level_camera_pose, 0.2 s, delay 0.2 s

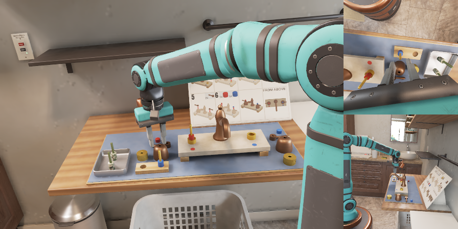R -88 487 814, 0 100 0, -94 0 -34, 30. Camera 1364, -4 44 90, 100 9 0
R478622454500600500406500466030

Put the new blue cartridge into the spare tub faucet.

R478633453500600500406500466030
